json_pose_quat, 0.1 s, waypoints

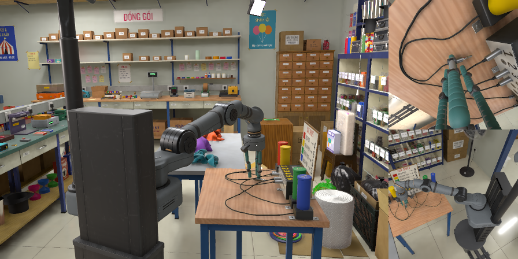R 737 -158 34, 8 -1 -100, 46 -88 5, 38. Base. Camera -798 -632 591, 87 46 -20, 46 -89 -2
{"arm": {"position": [0.737, -0.158, 0.034], "rotation": [0.017, 0.970, 0.239, 0.039], "gripper": 0.038}, "base": [0.000, 0.000, 0.000]}

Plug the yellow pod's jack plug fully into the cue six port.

{"arm": {"position": [0.736, -0.159, 0.034], "rotation": [0.017, 0.970, 0.238, 0.038]}, "base": [0.000, 0.000, -0.001]}
